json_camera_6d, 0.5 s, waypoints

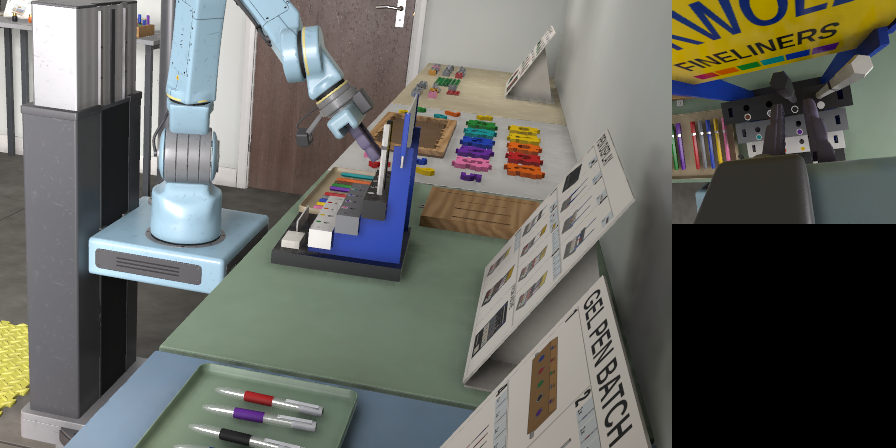R 64 -121 1367, 60 79 15, -16 30 -94, 19. Base. Camera 494, 9 -94 -31
{"arm": {"position": [0.064, -0.121, 1.367], "rotation": [0.786, -0.539, -0.302, -0.159, 0.295, -0.942], "gripper": 0.019}, "base": [0.000, 0.000, 0.000]}

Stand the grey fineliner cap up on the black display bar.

{"arm": {"position": [0.049, -0.140, 1.443], "rotation": [0.957, -0.175, -0.230, -0.166, 0.318, -0.933], "gripper": 0.014}, "base": [0.000, 0.000, 0.000]}
